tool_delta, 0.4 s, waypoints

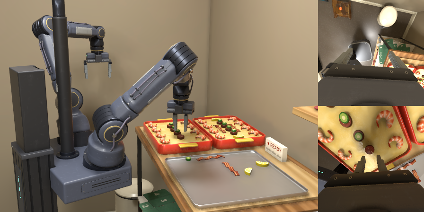R 96 502 1535, 1 100 0, 95 0 -31, 33. L -318 336 1909, 0 100 0, 95 0 31, 110. Base. Camera 601, 0 25 97, 100 0 0

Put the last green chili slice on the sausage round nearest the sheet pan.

R368567523500499441500 L499500500500500500500 B500500500
